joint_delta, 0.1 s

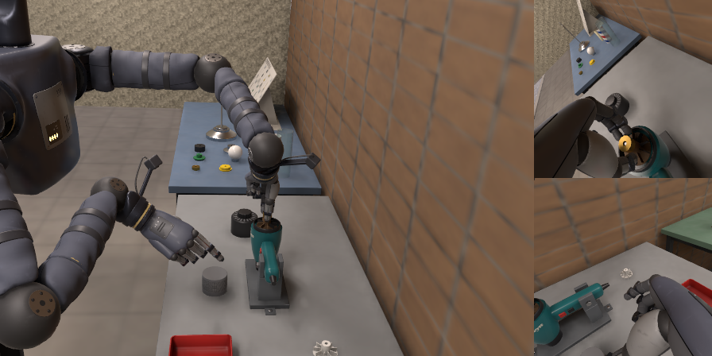R joints 37 35 -78 134 -12 -93 136, 434 -45 160, 45 55 -71, 77 -63 0, 59, tips 15 -4 124, 15 97 126, 6 44 74, -10 40 66, -22 39 60. L joints 92 12 -110 76 83 -106 158, 557 127 169, 0 0 -100, 9 -100 0, 25, tips 15 -27 124, 24 -67 125, 6 -66 125, -10 -42 57, -22 -41 52. Torso joints 738. Camera 612 -1001 735, -5 92 -39, 100 8 5

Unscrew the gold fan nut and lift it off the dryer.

R502499501502502496498499t500500500i500499500m500500500r500500500l500500500 L542543457632407589353504t500502500i500498500m500497501r500500505l501501505 T498
